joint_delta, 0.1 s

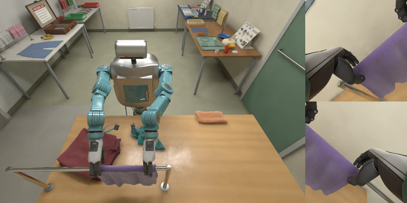R joints 108 -9 -41 10 28 -57 19, 782 -100 1138, 26 0 -97, 97 0 26, 44, tips 15 17 125, 21 76 125, 4 77 125. L joints 106 -2 -57 23 41 -60 25, 781 115 1139, 26 0 -97, -97 0 -26, 44, tips 15 -18 124, 21 -76 125, 4 -77 125. Torso joints 275. Base. Camera 1005 138 1793, -70 0 -72, 0 100 -1

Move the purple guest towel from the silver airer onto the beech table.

R498502499505499497502494t500504500i500497500m500498500 L500500500500500500500494t500496500i500502500m500501500 B500500500
